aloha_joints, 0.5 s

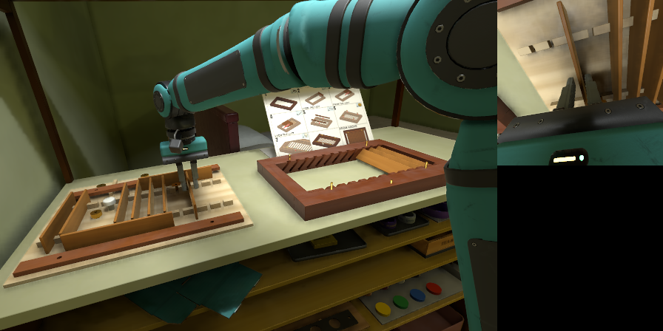R joints -41 11 91 0 77 26, 592 470 53, 0 0 -100, -26 96 0, 20. Base. Camera -43 322 346, 93 -2 -37, -4 -100 -7
[-0.723, 0.197, 1.592, 0.005, 1.351, 0.454, 0.18, 0.000, 0.000, 0.000]

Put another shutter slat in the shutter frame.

[-0.722, 0.197, 1.591, 0.005, 1.352, 0.453, 0.00, 0.000, 0.000, 0.000]
